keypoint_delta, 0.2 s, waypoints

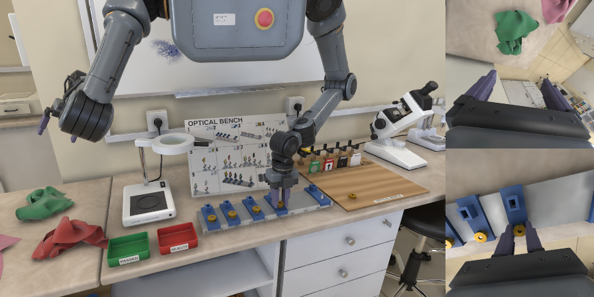R 181 511 753, 0 100 0, 96 0 27, 26. L -583 306 883, -56 82 -8, -65 -50 -58, 94. Base. Camera 562, -1 39 92, 100 2 0

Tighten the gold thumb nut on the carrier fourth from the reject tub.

R500500500524500510476500490 L500500500 B500500500
